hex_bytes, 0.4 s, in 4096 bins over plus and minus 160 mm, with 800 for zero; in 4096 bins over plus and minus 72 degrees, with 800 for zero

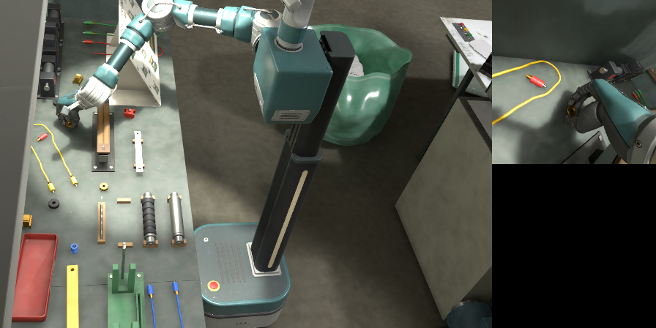R -334 1373 1401, 0 100 2, -81 -1 59, 17, tips 15 30 124, 24 62 126, 6 62 125, -10 43 56, -22 42 51. Base. Camera 1389, 13 72 69, 98 -18 0

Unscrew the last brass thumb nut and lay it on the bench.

7FD8067F3800800800C4D7F272F83781187681980186C827800800800800800800800800800
